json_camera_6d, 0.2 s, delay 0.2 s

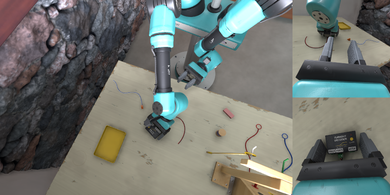R 38 152 739, -42 68 59, -68 -67 30, 84. L 174 -70 716, -77 60 -23, -64 -69 35, 38. Camera 772, -8 -33 -94
{"right": {"position": [0.038, 0.152, 0.739], "rotation": [-0.602, 0.276, -0.749, -0.677, -0.674, 0.296], "gripper": 0.084}, "left": {"position": [0.174, -0.070, 0.716], "rotation": [-0.051, -0.410, -0.911, -0.638, -0.688, 0.346], "gripper": 0.038}}

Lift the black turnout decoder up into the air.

{"right": {"position": [0.038, 0.151, 0.738], "rotation": [-0.602, 0.275, -0.750, -0.677, -0.674, 0.296], "gripper": 0.055}, "left": {"position": [0.174, -0.070, 0.716], "rotation": [-0.051, -0.410, -0.911, -0.638, -0.688, 0.346], "gripper": 0.038}}
